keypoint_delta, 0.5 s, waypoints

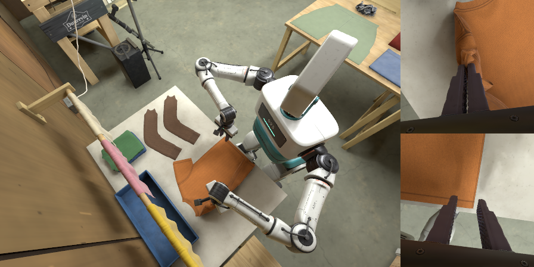R 99 1095 485, 0 100 0, -65 0 76, 33. L 39 1020 117, 0 100 0, -45 0 89, 4. Base. Camera 1152, -3 91 42, 100 4 0

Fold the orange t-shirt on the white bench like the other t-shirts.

L528509463502501494502501505 B500500500
